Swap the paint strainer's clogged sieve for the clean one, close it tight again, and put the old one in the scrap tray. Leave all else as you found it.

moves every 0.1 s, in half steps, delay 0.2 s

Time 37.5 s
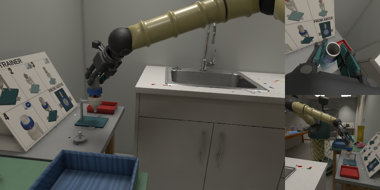C518 R455549455450566556575500567038e598473425

hold
R499500498
hold
hold
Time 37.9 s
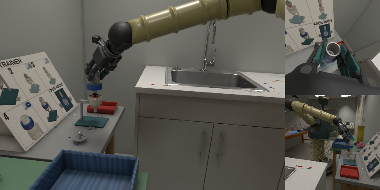C518 R455547455450566556575500566038e599472425

R488492481500498500500
R474490461500496500500
R460502443500494500500e460490498
R449524433500492500500e448498501
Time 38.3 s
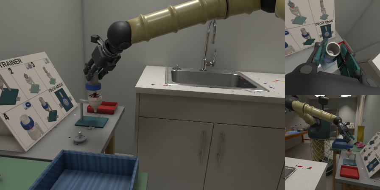C518 R453546451449566555574500568038e596471424

R449550433500492500500e438510503
R455568441500492500500e440522507
R464584452501492502500e445532509
R473592464501492502500e453544512
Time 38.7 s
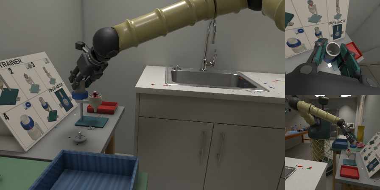C518 R442556438446566553570500571038e583472425

R482600475500490500500e463554514
R486598484500490500500e473552514
R494584492e479550511
R498564496500496500500e489540509
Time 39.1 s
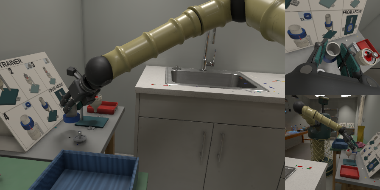C518 R437577432443566549565500576038e574483427

R501540497
R502522499
hold
R500502500500500500522
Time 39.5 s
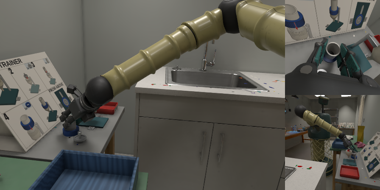C518 R437587431442566548564500577038e571489429

hold
hold
hold
hold
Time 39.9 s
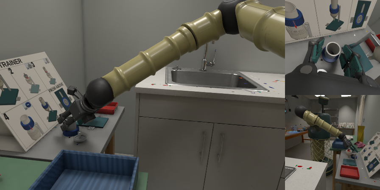C518 R437588431442566548564500577060e571489429

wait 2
R508478492
R518454486
R525434487500504500500e535466496
R528424494500506500500e541460493
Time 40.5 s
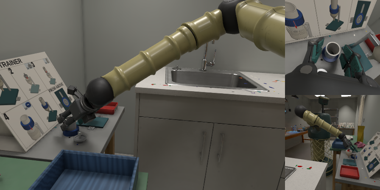C518 R438584430442566548564500577060e574486428

R529420516500508500500e544458492
R530420539500510500500e549464492
R530430559500510500500e551472493
R531442576500510500500e550480494
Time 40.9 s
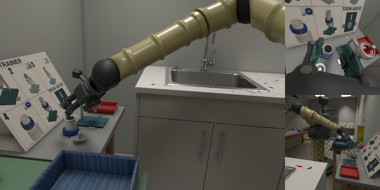C518 R445568432444565551567500574060e584478427

R529460586499510498500e542490497
R526478585500508500500e533500501
R520500565500506500500e519506503
R512514543500506500500e506512504
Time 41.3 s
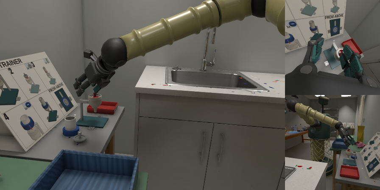C518 R451557449448566554572501569060e594476426

R504524520
R502526505
R503516501
R499504498
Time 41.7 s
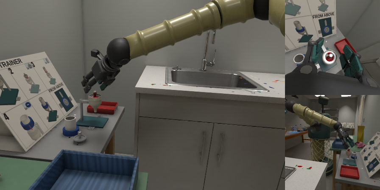C518 R453561457450566556575501567060e594478427

hold
hold
hold
hold
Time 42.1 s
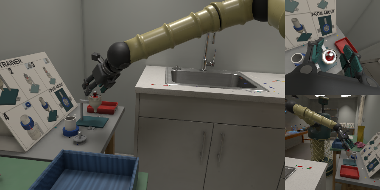C518 R454562457450566556575501567060e594478427

hold
R499500498500500500460
R499500498500500500460
R499498498502500499460
R499498498502500499466
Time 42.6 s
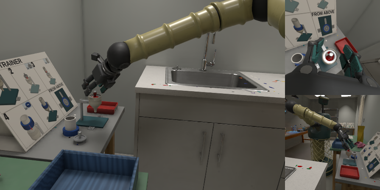C518 R454562457449566556575501567046e594478427

R499498498500500500500
hold
R500496500
R500488500
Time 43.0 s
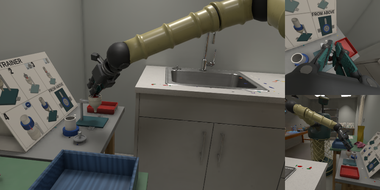C518 R453562457450566556575500567012e594478427

R501476497
R501462497e508484494
R499464498e509490496
R499482498
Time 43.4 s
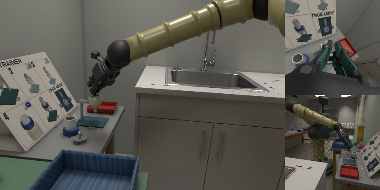C518 R454559457450566556575500567011e595476426

hold
hold
hold
R490490478500498500500
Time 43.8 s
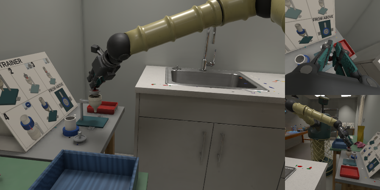C518 R454555457450566556575500567011e595476426

R479486457500494500500
R466492432500492500500e472486497
R457504416500490500500e460492498
R453520412500488500500e449496498
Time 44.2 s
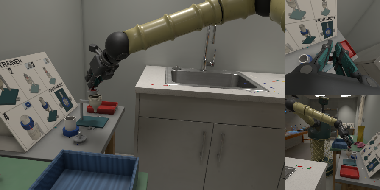C518 R451554451448566555573500569011e592473425

R453532413500486500500e445504498
R457544416500486500500e444512501
R458552418500488500500e439516500
R458560424500488500500e440524502
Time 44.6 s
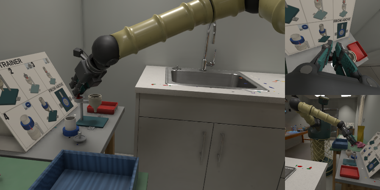C518 R441559432443566550566500575011e580474425

R462568427500488500500e441536504
R467572436498488501500
R471574445498488501500
R479566461500490500500
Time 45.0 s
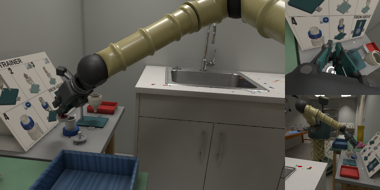C518 R432573415440566545560500580011e566480425

R489554479500492500500e478538505
R496536491
R501520497
R500506500
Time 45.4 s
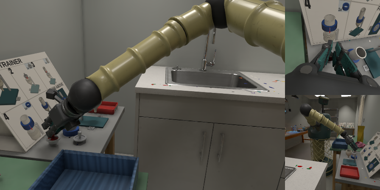C518 R428587408437566540554500584011e560488426

R499502498500500500521
hold
hold
hold
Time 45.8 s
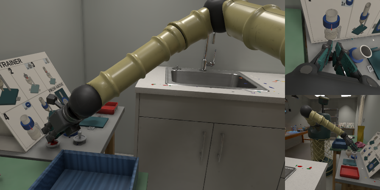C518 R428588408437566540554501584020e559488426

R502500499
hold
hold
hold
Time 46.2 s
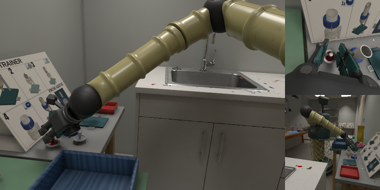C518 R428588408437566540554501584033e560489426

R507482495
R514466492500500500525
R522460490500502500500
R527464497500504500500e531480502
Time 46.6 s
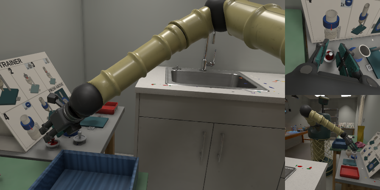C518 R430585407437566540554501584033e562486426

R542474510500506500500e544490505
R556484523500508500500e559496509
R562496532500510500500e561504510
R557504536502510499500e557510510
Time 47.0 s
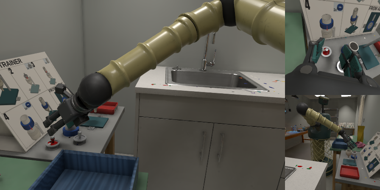C518 R439579409438566543557501582058e571483427

R543512529502506499500
R529514520500504500500
R513508510500504500500
R503502503
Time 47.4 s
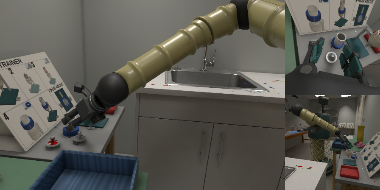C518 R449581416440566546561501579058e581486429

R502500499
hold
hold
R497500499
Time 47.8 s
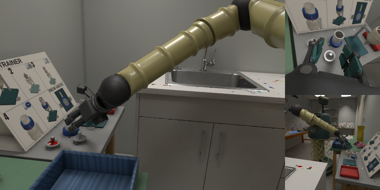C518 R450581416441566547562500578058e582486429

hold
hold
R493514505
R487528510
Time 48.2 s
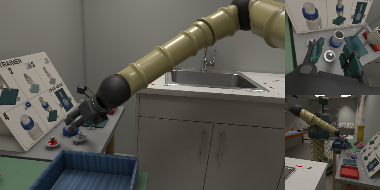C518 R449581416441566547562500578058e581486429

R489534509
R495526504
R501514497
hold
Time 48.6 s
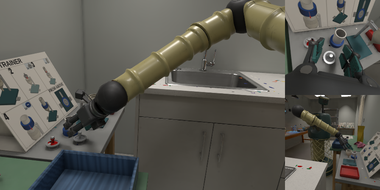C518 R448588418441566547563500578058e578489429

hold
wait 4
R500498500
R503498501500500500460
R503500501500500500460
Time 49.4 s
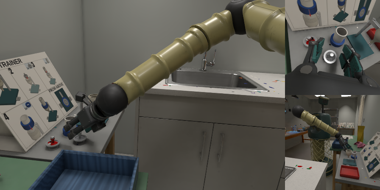C518 R448588418441566547562500578058e578489429

R500500500500500500460
R499500498500500500463
hold
hold
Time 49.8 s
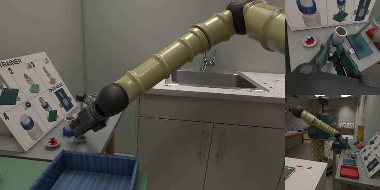C518 R448588418441566547563501578012e578489430

R500496500
R500488500
R499478498e508490499
R499466498e510488498
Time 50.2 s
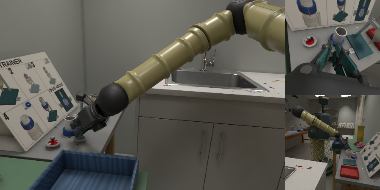C518 R448587418441566547562501578011e579488429

R499460498
R500472500
R500488500
hold
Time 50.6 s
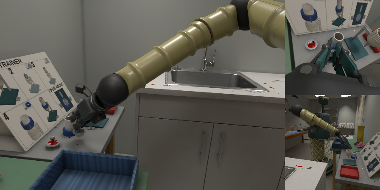C518 R448580418441566547562500578011e581485429

hold
hold
hold
R501478506500502500500
R504454518500504500500
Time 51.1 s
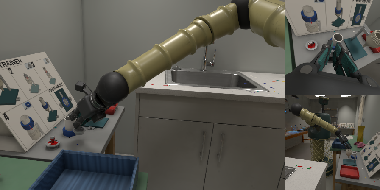C518 R448580418441566547562500578011e581485429

R506434534500506500500e529468492
R508424549500508500500e537464490
R509422561499510498500e537468490
R510428572499510498500
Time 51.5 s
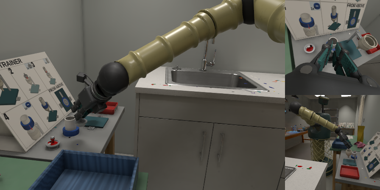C518 R449569424442565549565501576011e587478427

R512442582500510500500
R513456588503510501500
R512476587502510499500e520502500
R511496580500508500500
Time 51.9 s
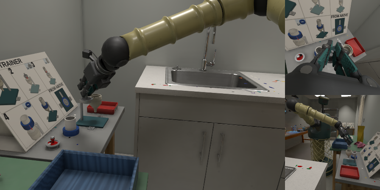C518 R451555441446566553570501571011e594473425

R510516559500506500500
R506524534503504501500
R501528513
R498526501
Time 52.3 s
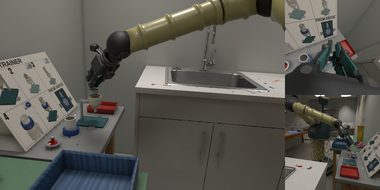C518 R454556456449566555574501567011e595476426

R499516498
hold
hold
hold
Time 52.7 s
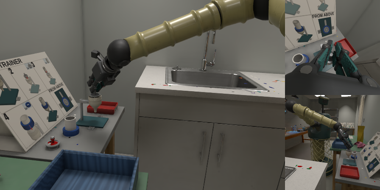C518 R454560457449565556574500567011e594477427

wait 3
R499500498
R499504498
R500508500
R500508500
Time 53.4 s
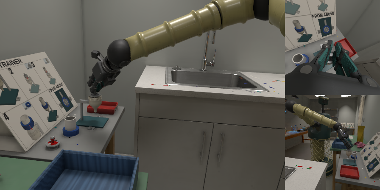C518 R454560457449565556574500567011e594478427

hold
R499504498499500498500
hold
R501504497
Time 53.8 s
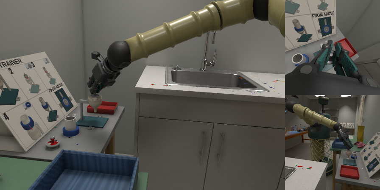C518 R454561457449565556574501567011e594478427

hold
hold
R501500497
R501494497e505506502
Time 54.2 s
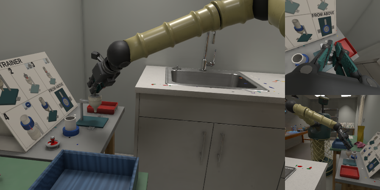C518 R454561457449566556575500567011e594478427

R500492500e505506502
R500492500e502498499
R498498501
R497504499
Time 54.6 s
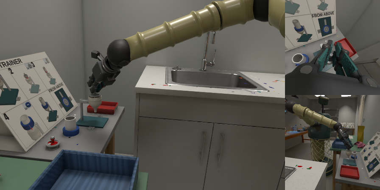C518 R454560457450566556574500567011e595478427

R499508498
R502508499
hold
hold
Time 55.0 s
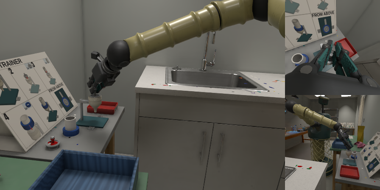C518 R454562457450566556574500567011e594478427

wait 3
R499502498
R499504498
hold
R499502498500500500540
R499502498500500500540
